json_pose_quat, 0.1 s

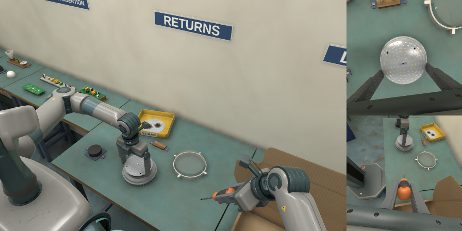R 421 -350 272, 15 55 -82, 97 -26 0, 32. L 483 83 64, 0 1 -100, 1 -100 -1, 126. Base. Camera -49 -470 968, 65 42 -63, 54 -84 -1
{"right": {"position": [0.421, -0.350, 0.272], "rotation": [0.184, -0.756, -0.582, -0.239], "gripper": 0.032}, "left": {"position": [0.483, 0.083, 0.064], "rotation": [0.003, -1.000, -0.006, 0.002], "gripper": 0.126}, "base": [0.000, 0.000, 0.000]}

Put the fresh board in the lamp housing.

{"right": {"position": [0.421, -0.349, 0.272], "rotation": [0.183, -0.755, -0.582, -0.239], "gripper": 0.000}, "left": {"position": [0.484, 0.082, 0.052], "rotation": [0.001, -1.000, -0.005, 0.001], "gripper": 0.121}, "base": [0.000, 0.000, -0.001]}
